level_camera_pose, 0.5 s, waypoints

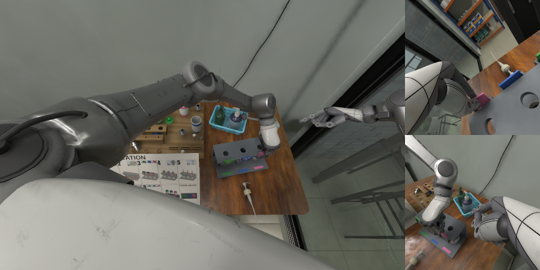R 449 548 355, -48 82 -32, -43 10 90, 0, tips 27 85 103, 30 114 134, 5 43 70, -11 40 63. L 289 687 334, 18 98 -5, -19 8 98, 0, tips 18 -45 133, 18 -58 135, 7 -49 68, -11 -47 60. Base. Head 22 58. Camera 849, 0 85 53, 100 0 0
R612637339452582468457510590000t500500500i500500500m500500500r500500500 L572672334518598495481508598000t500500500i500500500m500500500r500500500 B500500500 E500500

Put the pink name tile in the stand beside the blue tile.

Rt500500499i500504498r500500501 L573673334503600493480508598000t505465481i508534478
